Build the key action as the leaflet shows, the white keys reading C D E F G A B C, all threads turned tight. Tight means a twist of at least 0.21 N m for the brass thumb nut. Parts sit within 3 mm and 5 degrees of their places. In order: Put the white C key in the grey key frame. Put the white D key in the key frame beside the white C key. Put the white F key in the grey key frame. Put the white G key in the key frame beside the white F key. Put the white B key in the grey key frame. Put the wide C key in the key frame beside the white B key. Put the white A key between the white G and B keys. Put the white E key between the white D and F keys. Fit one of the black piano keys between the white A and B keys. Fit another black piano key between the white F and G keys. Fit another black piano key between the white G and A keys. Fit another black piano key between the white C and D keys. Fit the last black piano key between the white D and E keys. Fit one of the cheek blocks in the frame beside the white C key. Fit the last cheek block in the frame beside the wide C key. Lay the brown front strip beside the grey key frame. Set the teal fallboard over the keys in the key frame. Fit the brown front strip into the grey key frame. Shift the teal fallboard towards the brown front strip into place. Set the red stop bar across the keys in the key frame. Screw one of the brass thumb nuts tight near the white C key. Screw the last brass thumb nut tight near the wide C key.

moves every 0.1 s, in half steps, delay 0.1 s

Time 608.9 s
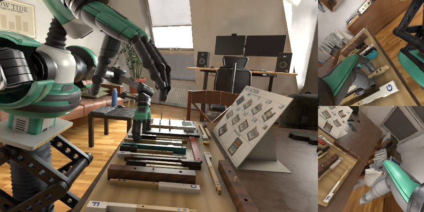C512 R488513339500600500600500495096t515488623i521606624m504606625r487607622l472604602e398508310 L483580467501600495503505600019t515470625i524437625m507436626r490460566l479461560e439521561

hold
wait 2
Lt500494500i500505500m500506500
hold
Lt500494500i500506500m500506500
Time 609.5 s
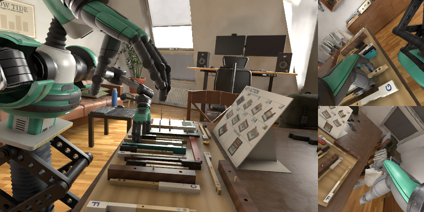C512 R488513339500600500600500495096t515488623i521606624m504606625r487607622l472604602e398508310 L483581467501600495503505600016t515469625i524438626m507438626r490460566l479461560e439521561

Lt500498500i500506500m500502500
Lt501495498i499502499m500503498
Lt501488496i499504498m499506497r500500498l500500498
Lt502481493i498506497m499508496r500500497l501500497
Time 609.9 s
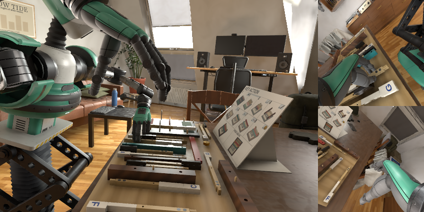C512 R488513339500600500600500495096t515488623i521606624m504606625r487607622l472604602e398508310 L483581467501600495503505600010t515467625i524442626m507442626r490460566l479461560e439521561

Lt502481493i498508497m499509496
L500488500t502482494r500500497l501499497
L500468500r500500497
L500436500l500500498
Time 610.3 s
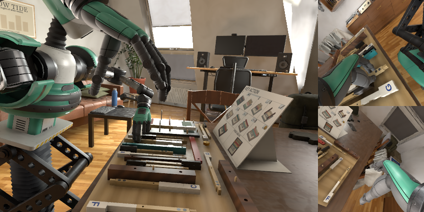C512 R488513339500600500600500495096t515488623i521606624m504606625r487607622l472604602e398508310 L483581467501600495503505600007t515464624i523442625m506442626r490460563l479461556e439521561

L501402504r500500497l500500498
L510390523
L526402557502500499500r499500497l500499498
L545434591
